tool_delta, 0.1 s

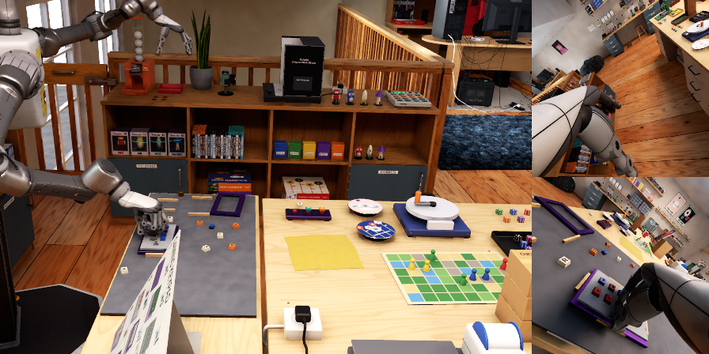R -304 772 1432, 15 99 -6, 99 -15 -2, 0, tips 18 40 122, 19 64 124, 7 48 68, -11 46 60. L -348 365 2176, 0 100 0, -93 0 -37, 104, tips 9 10 133, 25 -112 135, 6 -113 135, -11 -113 131. Base. Camera 804, 1 37 93, 100 -4 0

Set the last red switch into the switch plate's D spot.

R498501502509508501501t501508497i501493497m500500500r500500500 L500500500 B500500500
